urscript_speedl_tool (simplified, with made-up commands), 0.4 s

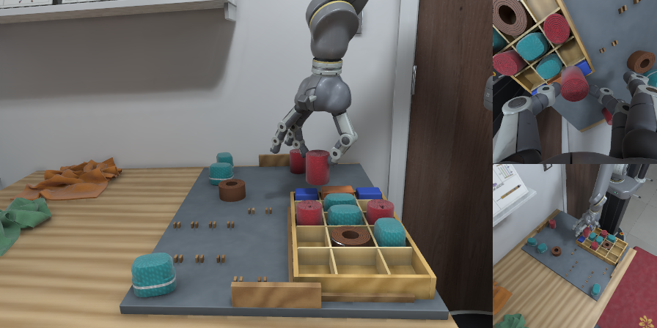R 146 248 803, -7 99 13, -78 -13 62, 47, tips 0 -37 175, 30 95 176, 0 34 177, -30 95 177. Camera 423, -2 31 95, 100 6 0

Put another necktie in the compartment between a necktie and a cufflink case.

speedl(in_tool([-0.069, -0.225, -0.022, 0.02, -0.04, 0.38]), a=5)
rq_move(200)
set_thumb([0.000, 0.000, 0.000])
set_index([0.000, 0.000, 0.000])
set_middle([0.000, 0.000, 0.000])
set_ring([0.000, 0.000, 0.000])
